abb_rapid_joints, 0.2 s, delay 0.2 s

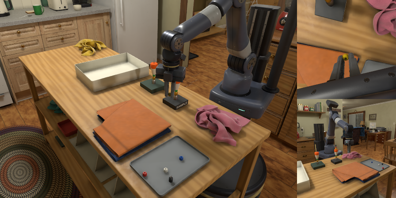R joints 16 33 76 1 71 -34, 522 -130 136, 0 1 -100, -31 95 1, 13. Torso joints 439. Base. Camera 1227 318 621, -67 -53 -52, -62 78 0
MoveAbsJ [16.0,32.7,76.1,0.6,71.3,-34.1], vmax, fine, tool0;
g_MoveTo 13.4;
Set_torso [439.4];
Set_base [0.0,0.0,0.0];

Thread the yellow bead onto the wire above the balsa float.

MoveAbsJ [25.0,27.0,79.1,0.1,74.5,-59.8], vmax, fine, tool0;
g_MoveTo 8.6;
Set_base [-0.2,0.1,0.0];
